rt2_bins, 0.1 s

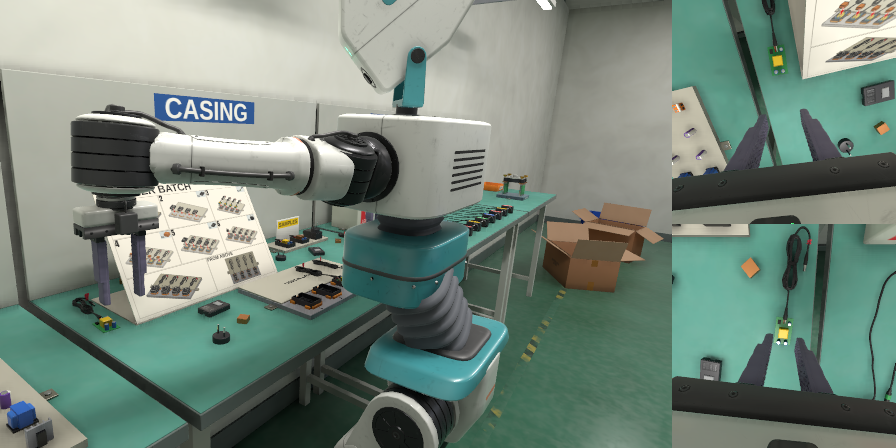R 426 -521 870, 0 0 -100, -14 -99 0, 35. L 420 400 900, 0 0 -100, -8 -100 0, 51. Base. Camera -324 782 1227, 56 -80 -23, -81 -58 5

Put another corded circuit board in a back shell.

0 129 128 120 128 128 130 185 128 128 128 128 128 128 153 128 128 128
